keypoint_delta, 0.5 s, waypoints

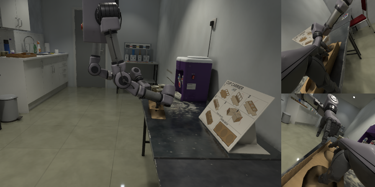R 124 406 1265, -18 93 31, -15 -34 93, 65, tips 14 0 124, 27 115 120, 5 44 74, -11 40 66, -27 38 59. L 50 373 1326, 15 97 -17, -63 23 74, 72, tips 15 12 123, 26 -105 124, 5 -44 74, -11 -40 66, -27 -37 60. Base. Camera 1192, 1 25 97, 100 -5 0

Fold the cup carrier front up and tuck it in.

R498512499500502496498499505t500500500i500499500m500499500r500500500l500500500 L510519496496502503507500501t499500500i500499500m500500500r500500500l500500500 B500500500
